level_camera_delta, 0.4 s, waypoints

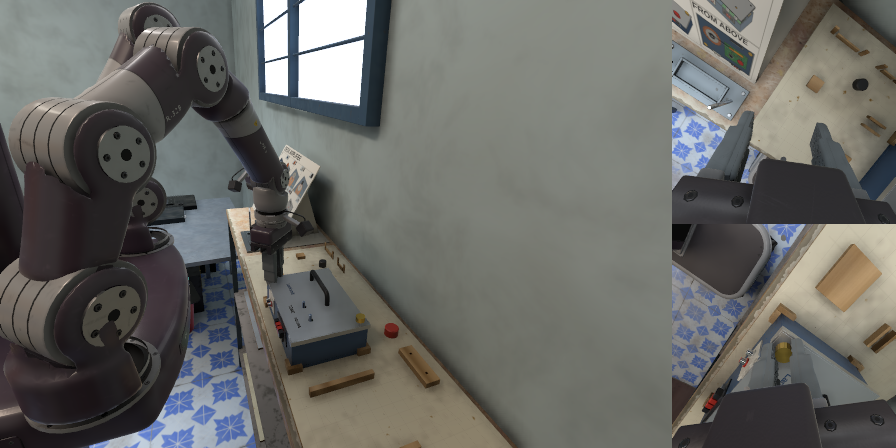R -122 392 654, 1 100 -1, 34 0 94, 17. L -165 329 887, 21 95 23, 73 1 -69, 60. Base. Camera 1336, 2 38 93, 100 -5 0

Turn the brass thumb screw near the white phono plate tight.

R499500502502605500496 L500500500 B500500500
